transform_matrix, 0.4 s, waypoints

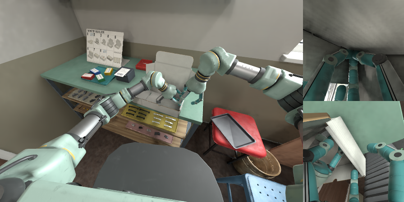R 524 -140 84, 5 18 -98, -97 -21 -9, 79, tips 0 -52 149, 32 19 146, -45 29 149. L 579 -119 17, 8 -71 -70, 56 62 -55, 0, tips 0 4 144, 4 -4 147, -5 -3 147. Base. Head 7 46. Camera 105 9 491, 69 8 -72, 12 -99 0
right matrix: 0.222 -0.974 0.050 0.524 -0.961 -0.211 0.177 -0.140 -0.162 -0.087 -0.983 0.084; gripper: 0.079; thumb: 0.000 -0.052 0.149; index: 0.032 0.019 0.146; middle: -0.045 0.029 0.149
left matrix: -0.823 0.562 0.083 0.579 0.349 0.616 -0.706 -0.119 -0.448 -0.552 -0.703 0.017; gripper: 0.000; thumb: 0.000 0.004 0.144; index: 0.004 -0.004 0.147; middle: -0.005 -0.003 0.147
base: 0.000 0.000 0.000
head: 0.116 0.805

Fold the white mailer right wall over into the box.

right matrix: 0.221 -0.974 0.052 0.523 -0.964 -0.210 0.166 -0.138 -0.151 -0.086 -0.985 0.064; gripper: 0.062; thumb: 0.000 -0.038 0.147; index: 0.033 0.019 0.146; middle: -0.034 0.019 0.147
left matrix: -0.824 0.561 0.080 0.577 0.354 0.619 -0.701 -0.119 -0.442 -0.549 -0.709 0.011; gripper: 0.052; thumb: 0.000 -0.025 0.122; index: -0.033 0.019 0.105; middle: 0.034 0.019 0.105
